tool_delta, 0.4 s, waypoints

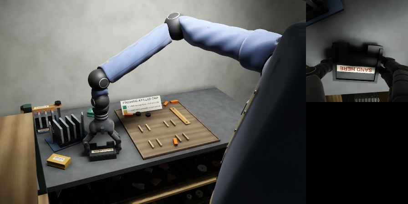R -196 782 981, 1 100 -1, 96 0 26, 114, tips 0 -70 176, 15 66 178, -15 66 178. Camera 1654, 3 46 89, 100 -5 0

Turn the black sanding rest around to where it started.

R503514500500501432485t500536498i500472499m500475500
